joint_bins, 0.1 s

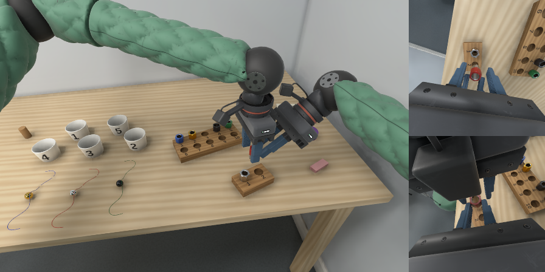R joints 93 18 -91 78 142 -89 90, 747 127 119, -66 39 -64, 51 86 1, 23. L joints 118 40 -114 110 108 -78 34, 724 141 121, 0 0 -100, 50 87 1, 46. Torso joints 448. Camera 382 -83 524, 49 57 -66, 72 -69 -6

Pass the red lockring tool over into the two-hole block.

128 128 128 128 128 128 128 0 128 129 128 129 128 128 128 156 128
